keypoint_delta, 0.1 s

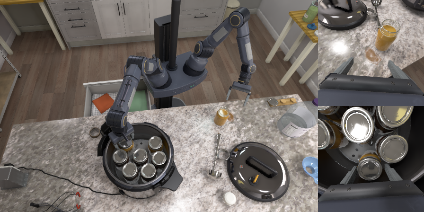R -180 937 424, 0 100 0, -78 0 -63, 81. L 501 1071 771, -26 74 -62, -92 0 38, 104. Base. Camera 1168, 0 82 57, 100 1 0

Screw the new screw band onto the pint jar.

R499501500505499502498499497 L500500500500499500500499500 B500500500
